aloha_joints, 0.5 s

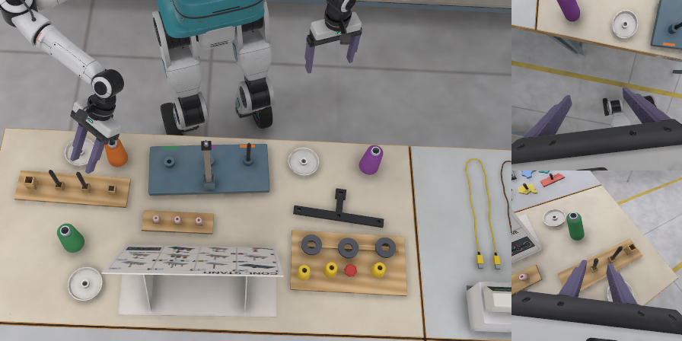R joints 108 76 -118 115 -126 83 -80, 464 -498 146, 31 -48 -82, -84 -55 0, 46. L joints 104 62 -96 128 -85 89 -114, 373 240 188, 8 0 -100, 0 -100 0, 116. Torso joints 355. Base. Camera 1273 -324 1677, -39 16 -91, 30 95 4
[1.818, 1.077, -1.677, 2.226, -1.486, 1.556, -1.993, 0.91, 1.876, 1.333, -2.054, 2.004, -2.194, 1.452, -1.396, 0.36, 0.355, 0.000, 0.000, 0.000]

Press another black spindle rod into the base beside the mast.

[1.823, 1.077, -1.674, 2.225, -1.481, 1.560, -1.994, 0.91, 1.839, 1.283, -2.167, 1.863, -2.234, 1.279, -1.382, 0.36, 0.353, 0.000, 0.000, 0.000]
